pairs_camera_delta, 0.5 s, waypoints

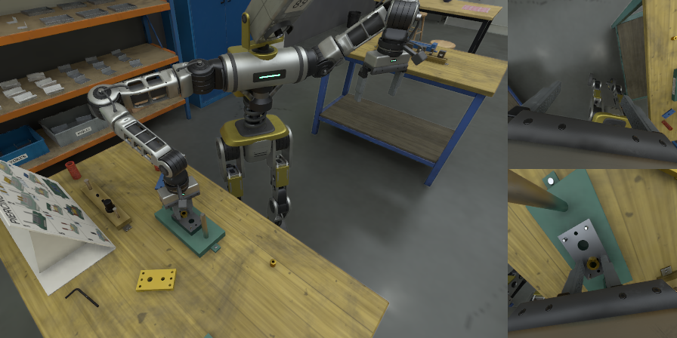R -225 141 910, -2 74 67, -83 37 -43, 31. L 357 -221 829, -1 74 67, -95 21 -25, 110. Base. Camera 776, 1 -74 -67

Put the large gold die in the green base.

R: position x=+0 y=-10 z=-9 | L: position x=+0 y=+0 z=+0 | base forward=+0 left=+0 turn_left=+0.0
